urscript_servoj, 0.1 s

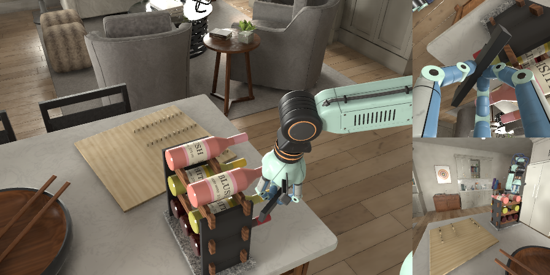R joints 30 14 86 -8 72 35, 425 -278 312, -1 -18 -98, 46 -87 16, 5, tips 0 -16 146, 5 6 143, -5 6 142. Torso joints 320. Base. Camera 824 226 954, -33 -73 -60, -91 42 -2
servoj([0.5153, 0.2386, 1.4968, -0.1326, 1.2639, 0.6106])
rq_move(246)
set_thumb([0.000, -0.016, 0.146])
set_index([0.005, 0.006, 0.143])
set_middle([-0.005, 0.006, 0.142])
set_torso([0.320])
set_base([0.000, 0.000, 0.0000])

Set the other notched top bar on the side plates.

servoj([0.5014, 0.3318, 1.3038, -0.1487, 1.3531, 0.7755])
rq_move(217)
set_thumb([0.000, 0.012, 0.129])
set_index([-0.019, -0.012, 0.120])
set_middle([0.019, -0.011, 0.120])
